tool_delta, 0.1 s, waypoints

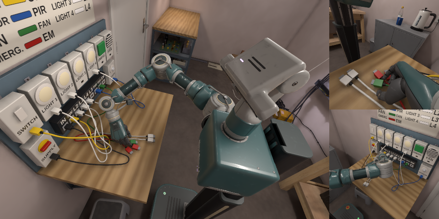R -76 707 452, 42 90 9, 22 0 -98, 20, tips 15 23 125, 15 71 125, 7 44 75, -10 40 66, -21 39 59. Base. Camera 738, 11 71 70, 99 -15 0

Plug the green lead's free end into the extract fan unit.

R499497501502500496499t500500500i500500500m500500500l499500500
